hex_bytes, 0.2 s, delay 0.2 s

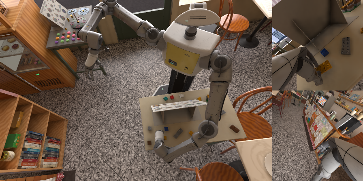R -362 791 570, 0 100 0, -58 0 -82, 104, tips 9 -10 133, 25 112 135, 6 113 135, -11 113 131. L 69 1234 189, 0 100 -1, -4 -1 -100, 5, tips 17 -36 123, 18 -67 124, 7 -47 72, -11 -44 65. Base. Camera 1268, -10 88 46, 99 11 0

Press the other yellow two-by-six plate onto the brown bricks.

8008008008008008000008008008008008008008008008008008008009BB77877F800800800FE880D7ED7F680280E7FD8007F97F48007F47EE800800800
